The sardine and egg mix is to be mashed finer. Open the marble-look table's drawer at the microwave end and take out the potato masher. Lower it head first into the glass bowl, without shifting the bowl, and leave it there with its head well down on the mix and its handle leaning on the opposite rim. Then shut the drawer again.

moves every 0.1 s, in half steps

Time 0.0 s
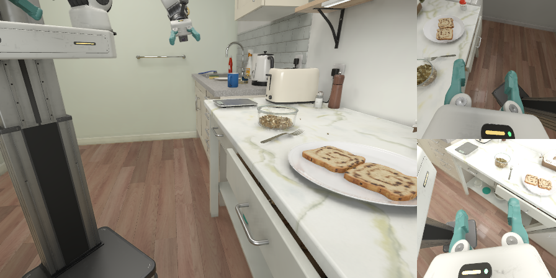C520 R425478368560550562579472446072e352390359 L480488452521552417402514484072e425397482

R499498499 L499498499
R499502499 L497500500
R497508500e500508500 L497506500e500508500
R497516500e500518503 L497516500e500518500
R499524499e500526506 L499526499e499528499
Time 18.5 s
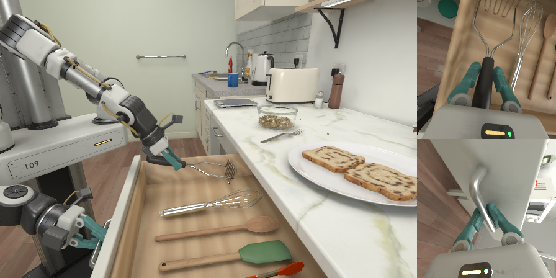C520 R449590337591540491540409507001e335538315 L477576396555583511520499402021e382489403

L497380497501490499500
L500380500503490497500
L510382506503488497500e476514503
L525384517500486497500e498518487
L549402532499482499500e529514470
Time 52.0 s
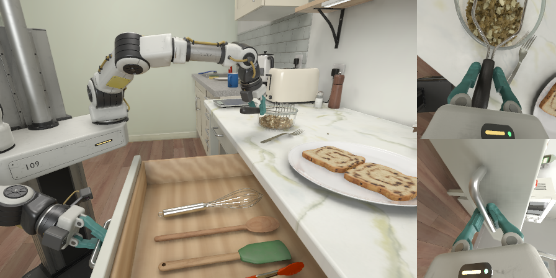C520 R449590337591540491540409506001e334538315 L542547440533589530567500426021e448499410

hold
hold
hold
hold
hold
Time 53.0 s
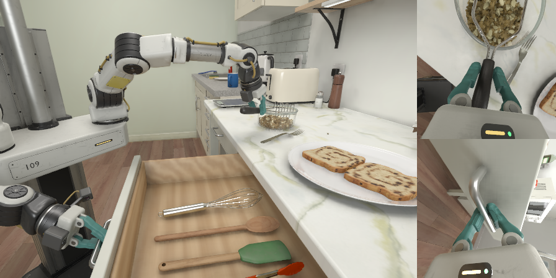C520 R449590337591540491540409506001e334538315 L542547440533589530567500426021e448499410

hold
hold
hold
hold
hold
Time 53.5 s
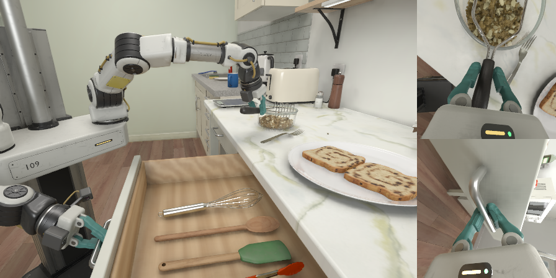C520 R449590337591540491540409506001e334538315 L542547440533589530567500426021e448499410

hold
R496490502499500499522 L499498501500500500525
hold
L497498503
hold
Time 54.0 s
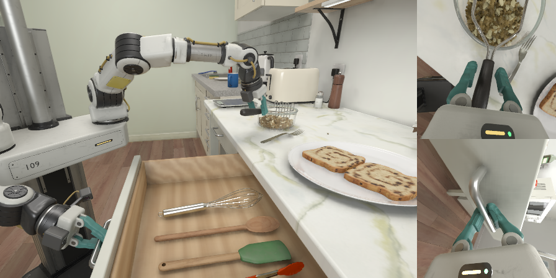C520 R449590337592539491540409507002e334539315 L543547440533589530567500426044e448499410

hold
hold
hold
hold
R499500501
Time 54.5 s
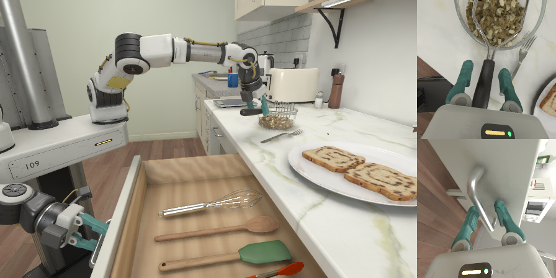C520 R448589337592539491540408507028e334538315 L543547440533589530567500426046e448499410

hold
hold
hold
hold
hold
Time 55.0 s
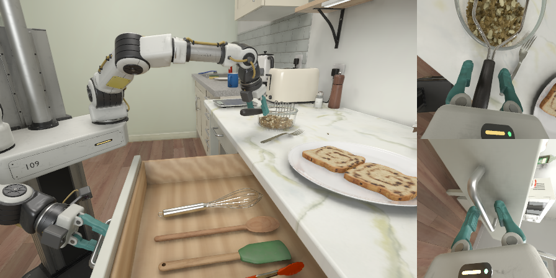C520 R448589337592539491540408507028e334538315 L542547440533589530567500426046e448499410

L500496500
hold
hold
hold
hold
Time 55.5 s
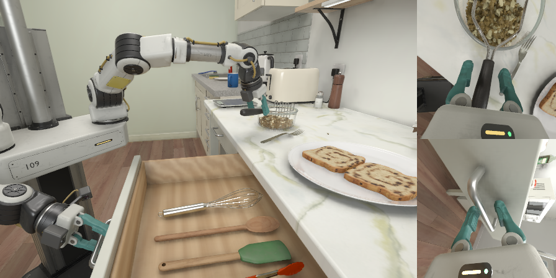C520 R448589337592539491540409507028e334538315 L543547440533589530567500426046e448499410

hold
hold
hold
hold
hold
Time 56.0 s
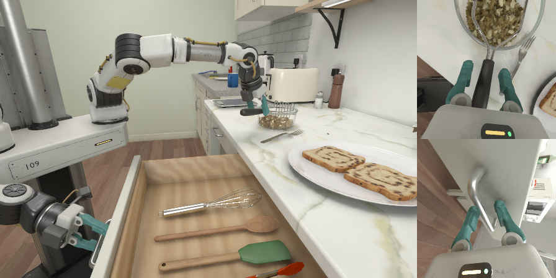C520 R448589337592539491540408507028e334538315 L543547440533589530567500426046e448499410

hold
hold
hold
R516498506 L491478495
R537498509 L484454488
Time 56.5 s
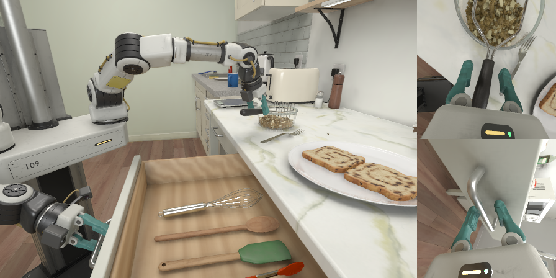C520 R449589337592539491540409507028e335538315 L542546440533589530567500426046e448499410

R560498513 L482428487504500496500e474474496
R577498515 L488416492509500490500e470474495
R592498517 L497412500516500482500e471482490
R602498521 L506416508520500478500e477492487
R607498520 L509432511520500480500
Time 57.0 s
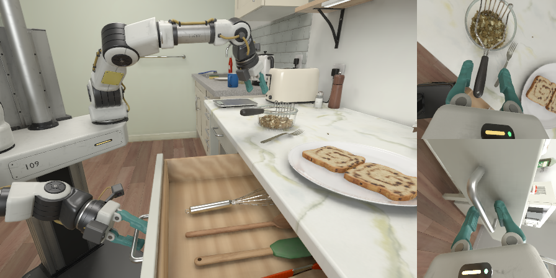C520 R469589341592539491540408507028e356541312 L540526438542582538567500426046e441493408

R607498520 L508452509516500485500
R609498522 L503474505
R606496522 L500490503
R607496520
R607496520
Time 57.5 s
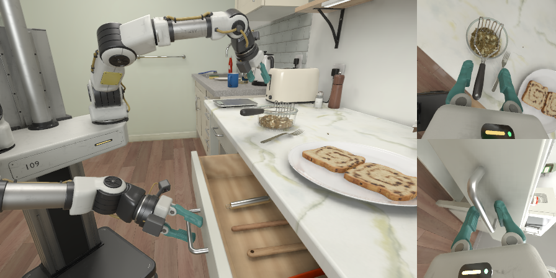C520 R496590345592539491540408507028e382541319 L541520439548576543567500426046e439493407

R607498520
R607496520
R603496519
R596496518
R580498515
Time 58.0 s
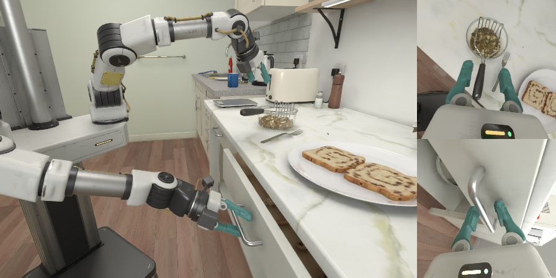C520 R522590350592539491540409507028e404541335 L541520439548576543567500426046e439493407

R564498512
R547498507
R534496506
R526496504499500501500
R521496503
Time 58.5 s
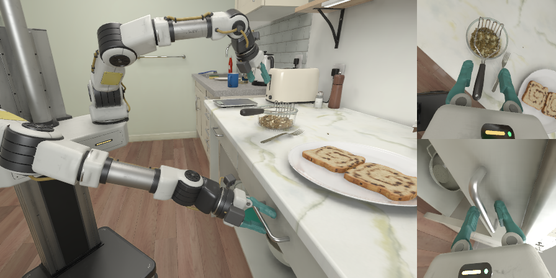C520 R535590352591540491540409507028e414542350 L541520439548576543567500426046e439493407

R514494502
hold
hold
hold
hold
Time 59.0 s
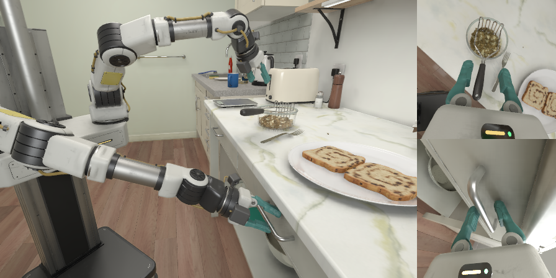C520 R537590352591540491540409507027e416542354 L541520439548576543567500426046e439493407

hold
hold
hold
hold
hold
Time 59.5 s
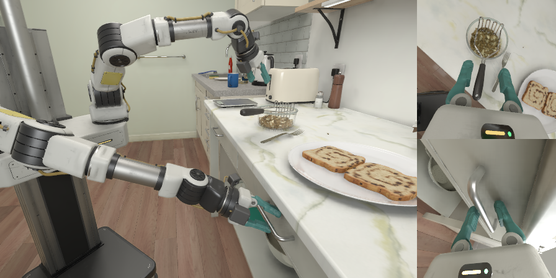C520 R537590352591540491540409507027e416542354 L541520439548576543567500426046e439493407

hold
hold
hold
hold
hold
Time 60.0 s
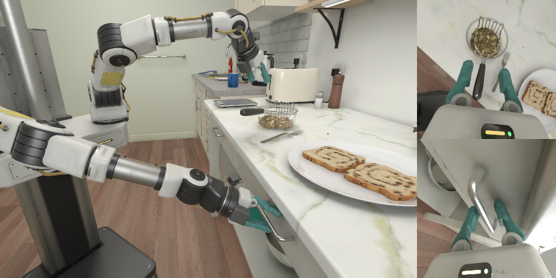C520 R537590352591540491540409507027e416542354 L541520439548576543567500426046e439493407

hold
hold
hold
hold
hold
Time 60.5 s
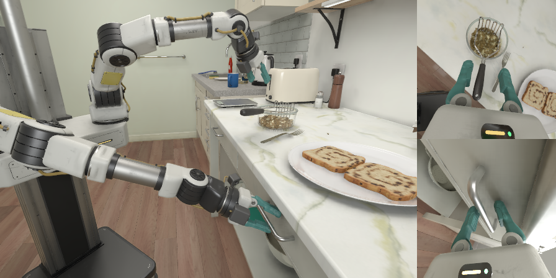C520 R537590352591540491540409507027e416542354 L541520439548576543567500426046e439493407

hold
hold
hold
hold
hold
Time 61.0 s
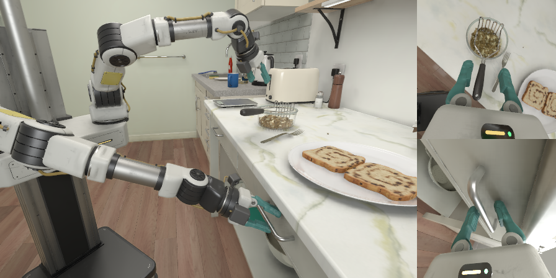C520 R537590352591540491540409507027e416542354 L541520439548576543567500426046e439493407

hold
hold
hold
hold
hold
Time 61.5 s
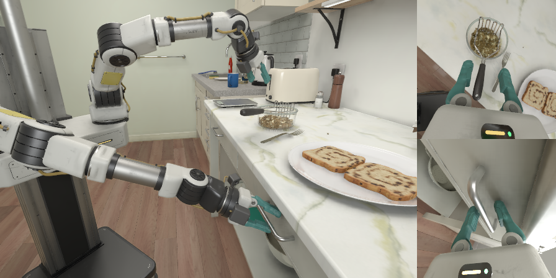C520 R537590352591540491540409507027e416542354 L541520439548576543567500426046e439493407

hold
hold
hold
hold
hold
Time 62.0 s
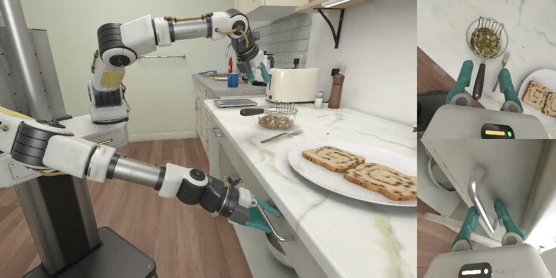C520 R537590352591540491540409507027e416542354 L541520439548576543567500426046e439493407

hold
hold
hold
hold
hold
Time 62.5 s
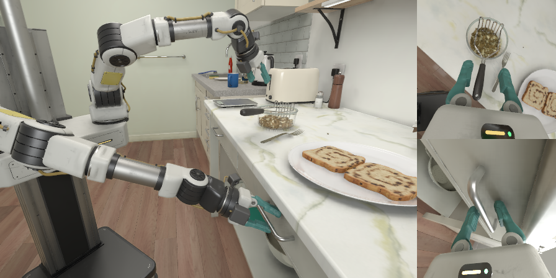C520 R537590352591540491540409507027e416542354 L541520439548576543567500426046e439493407

hold
hold
hold
hold
hold
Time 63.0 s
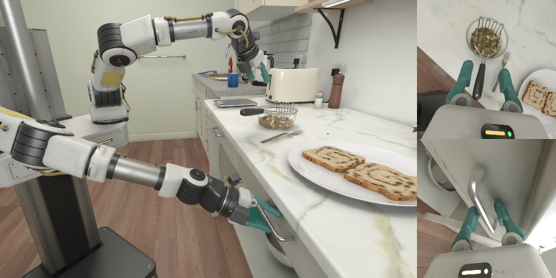C520 R537590352591540491540409507027e416542354 L541520439548576543567500426046e439493407

hold
hold
hold
hold
hold
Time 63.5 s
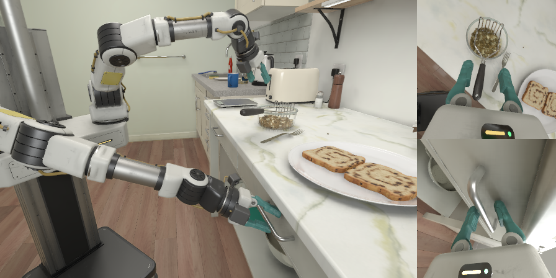C520 R537590352591540491540409507027e416542354 L541520439548576543567500426046e439493407

hold
hold
hold
hold
hold
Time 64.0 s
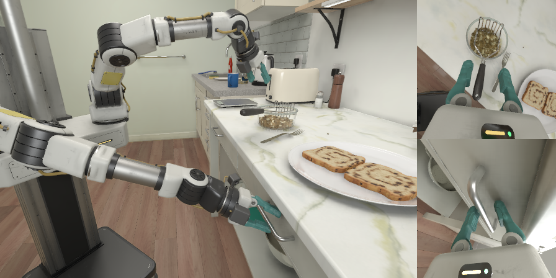C520 R537590352591540491540409507027e416542354 L541520439548576543567500426046e439493407

hold
hold
hold
hold
hold
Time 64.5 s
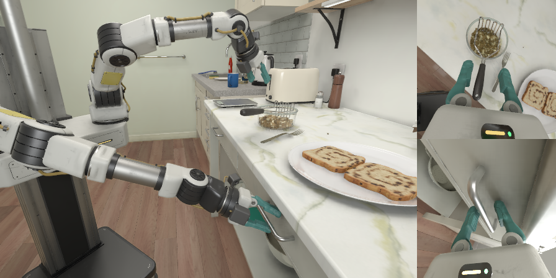C520 R537590352591540491540409507027e416542354 L541520439548576543567500426046e439493407

hold
hold
hold
hold
hold
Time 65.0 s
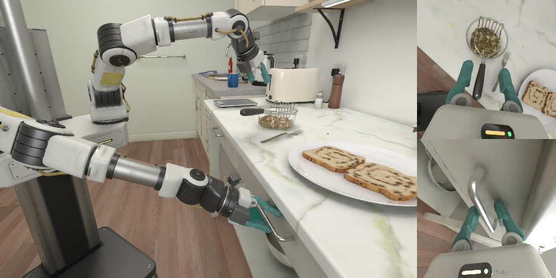C520 R537590352591540491540409507027e416542354 L541520439548576543567500426046e439493407

hold
hold
hold
hold
hold
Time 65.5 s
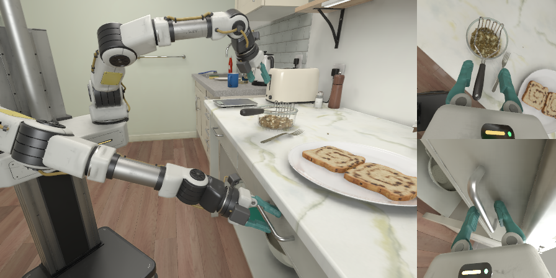C520 R537590352591540491540409507027e416542354 L541520439548576543567500426046e439493407

hold
hold
hold
hold
hold
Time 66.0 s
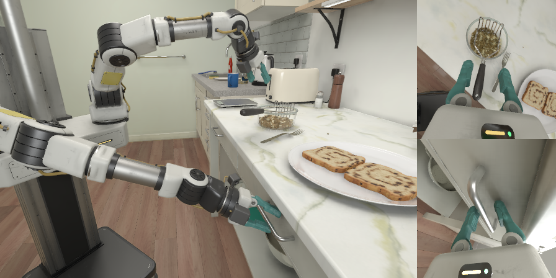C520 R537590352591540491540409507027e416542354 L541520439548576543567500426046e439493407

hold
hold
hold
hold
hold
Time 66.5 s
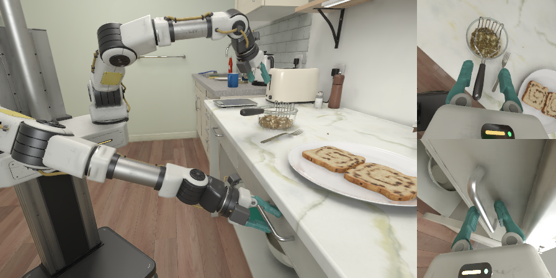C520 R537590352591540491540409507027e416542354 L541520439548576543567500426046e439493407

hold
hold
hold
hold
hold
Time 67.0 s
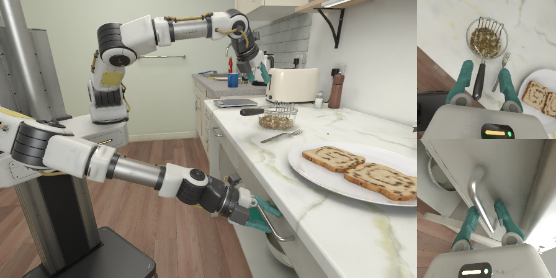C520 R537590352591540491540409507027e416542354 L541520439548576543567500426046e439493407

hold
hold
hold
hold
hold
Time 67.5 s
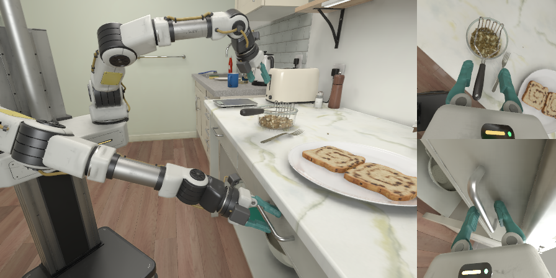C520 R537590352591540491540409507027e416542354 L541520439548576543567500426046e439493407

hold
hold
hold
hold
hold
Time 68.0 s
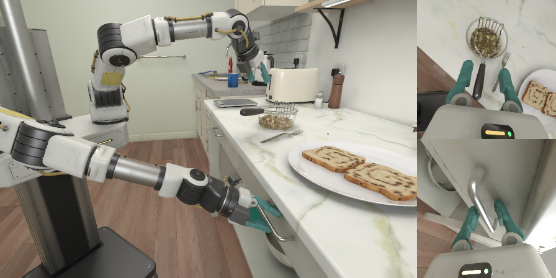C520 R537590352591540491540409507027e416542354 L541520439548576543567500426046e439493407

hold
hold
hold
hold
hold
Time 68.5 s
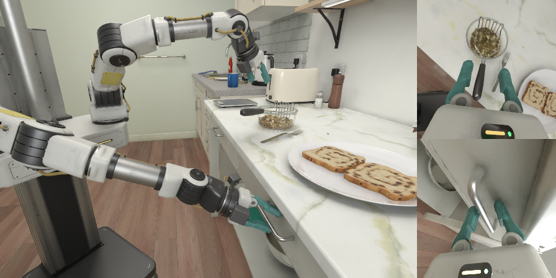C520 R537590352591540491540409507027e416542354 L541520439548576543567500426046e439493407

hold
hold
hold
hold
hold
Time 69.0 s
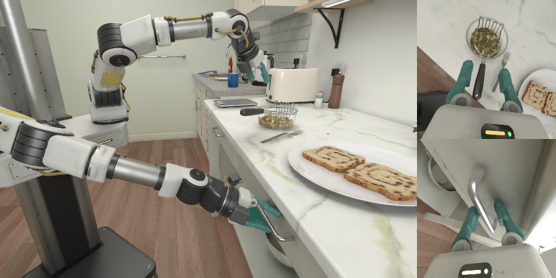C520 R537590352591540491540409507027e416542354 L541520439548576543567500426046e439493407

hold
hold
hold
hold
hold
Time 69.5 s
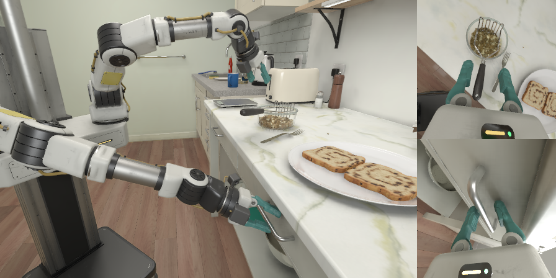C520 R537590352591540491540409507027e416542354 L541520439548576543567500426046e439493407

hold
hold
hold
hold
hold
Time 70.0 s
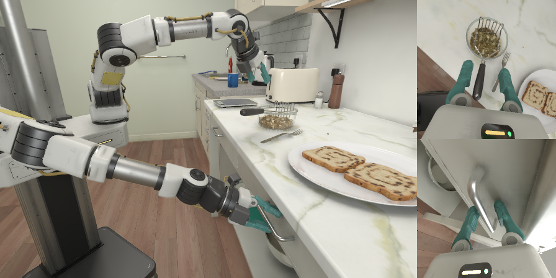C520 R537590352591540491540409507027e416542354 L541520439548576543567500426046e439493407

hold
hold
hold
hold
hold
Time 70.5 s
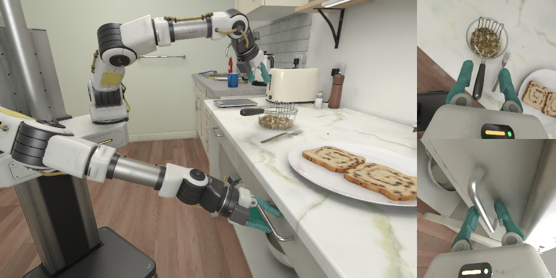C520 R537590352591540491540409507027e416542354 L541520439548576543567500426046e439493407

hold
hold
hold
hold
hold
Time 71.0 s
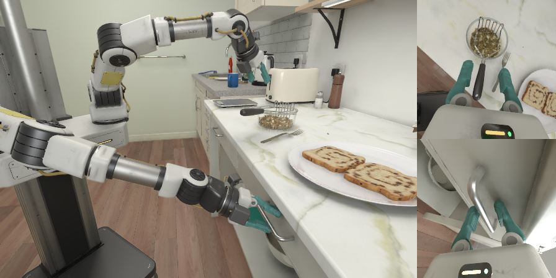C520 R537590352591540491540409507027e416542354 L541520439548576543567500426046e439493407

hold
hold
hold
hold
hold
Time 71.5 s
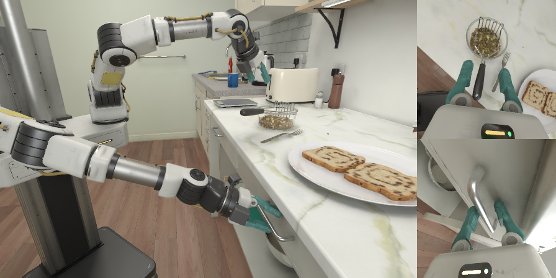C520 R537590352591540491540409507027e416542354 L541520439548576543567500426046e439493407

hold
hold
hold
hold
hold
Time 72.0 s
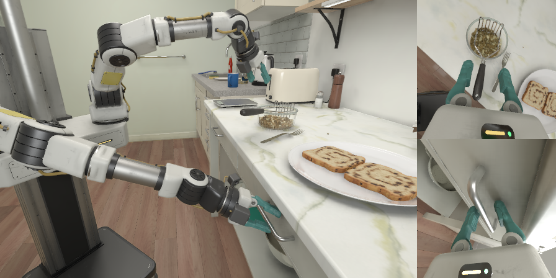C520 R537590352591540491540409507027e416542354 L541520439548576543567500426046e439493407

hold
hold
hold
hold
hold
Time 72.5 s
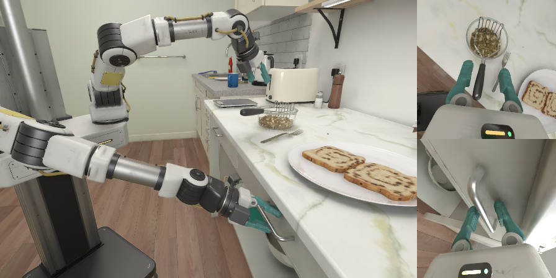C520 R537590352591540491540409507027e416542354 L541520439548576543567500426046e439493407

hold
hold
hold
hold
hold
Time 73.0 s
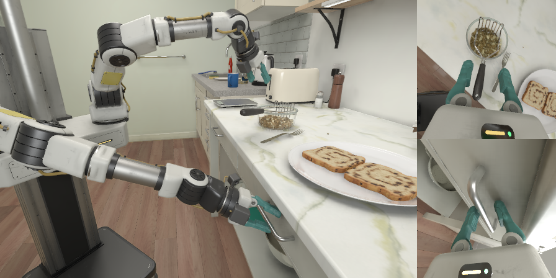C520 R537590352591540491540409507027e416542354 L541520439548576543567500426046e439493407

hold
R479490503 L515506516501500499467
R458482503e467490431 L535514533
R435470504e451482408 L554522553
R421464508e441476410 L563528564500500497500
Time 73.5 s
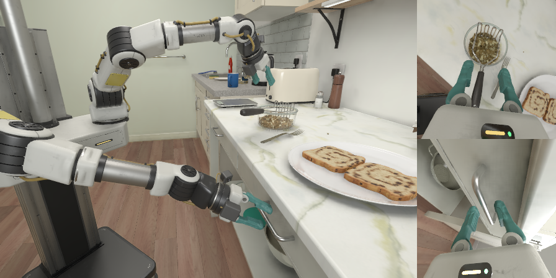C520 R532588353591540491541409507028e410540343 L546522443548576544567501426045e446496410

R413460508e441470419 L571532574
R415462508 L574530573501500496500
R431470506 L575532575
R452478503501500499500 L574532571501500496500
R475488502 L562536563
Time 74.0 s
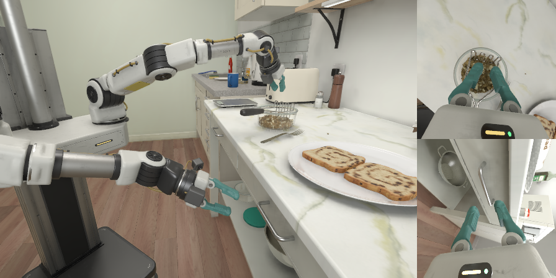C520 R513579355591540491540409507028e398534328 L566531462548575545568501427013e464506429

R489494501 L548540548
L527538530
L511532512
L500520500
L497512497
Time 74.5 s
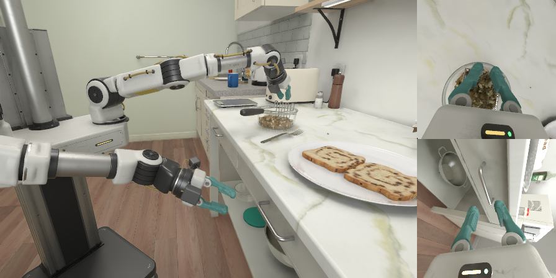C520 R512579355591539491540409507028e397533327 L574540469549574545568500426013e470514441

L496508502
L497508503
L499508501
L499508501
hold
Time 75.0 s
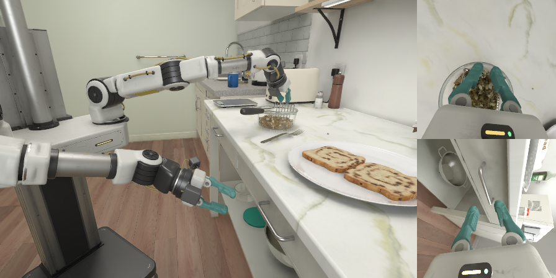C520 R512579355591539491540409507028e397533327 L574542469549574545568500426013e470515441

hold
hold
hold
hold
L493498499
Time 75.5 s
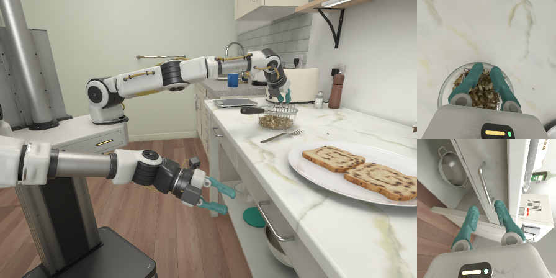C520 R511579355591539491540409507028e397533327 L574543469549574545568500426013e470515441

L491498498
R497498497
hold
hold
hold
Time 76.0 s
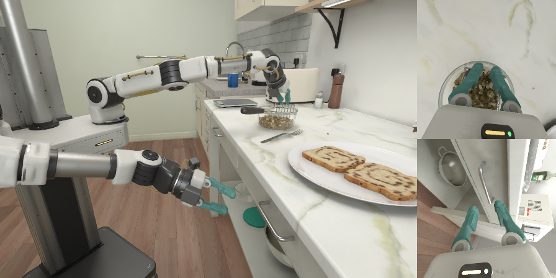C520 R511579355591539491540409507028e397533327 L574543469549574545568500426013e470515439

hold
hold
hold
hold
hold
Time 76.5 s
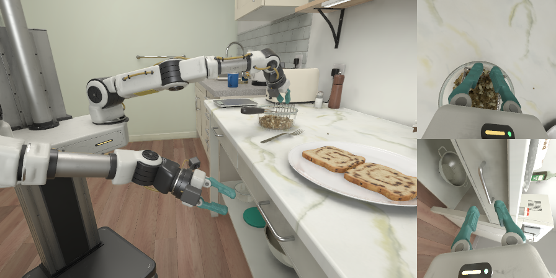C520 R511579355591539491540409507028e397533327 L574543469549574545568500426013e470515439

hold
hold
hold
hold
hold
